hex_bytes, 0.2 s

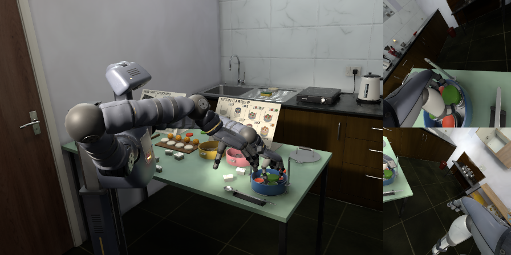R 104 441 871, 0 100 0, 100 0 -9, 96, tips 15 -12 123, 21 106 124, 4 106 125, -13 107 122, -28 104 102. L 310 678 1218, 0 100 0, -99 0 -11, 29, tips 15 -17 124, 16 -77 125, 6 -46 63, -10 -43 56, -22 -41 51. Base. Camera 764, -2 33 94, 100 7 0

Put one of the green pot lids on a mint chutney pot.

8008008008008008000008008008008008008008008008008008008008008008008057FE810800800800DA1800800800800800800800800800800800800800800800800800800
